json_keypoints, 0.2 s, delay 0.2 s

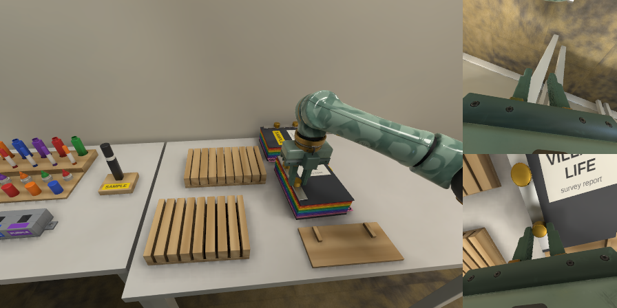R 524 -283 940, 0 0 -100, -14 -99 0, 24. L 293 149 662, 20 -22 -96, 8 97 -21, 28. Base. Head -12 37. Camera 171 -18 1337, 78 -17 -60, -21 -98 0
{"right": {"points": [524.9, -283.9, 1060.2, 527.6, -261.5, 940.3, 521.3, -305.1, 940.1]}, "left": {"points": [269.9, 175.9, 776.4, 295.3, 172.7, 656.7, 291.3, 125.5, 666.9]}, "base": [0.0, 0.0, 0.000], "head": [-0.214, 0.649]}

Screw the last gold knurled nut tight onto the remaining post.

{"right": {"points": [525.7, -284.9, 1059.7, 542.2, -275.6, 939.6, 508.5, -295.4, 939.8]}, "left": {"points": [270.2, 175.6, 776.4, 295.6, 172.5, 656.7, 291.6, 125.2, 666.9]}, "base": [0.1, 0.0, 0.000]}
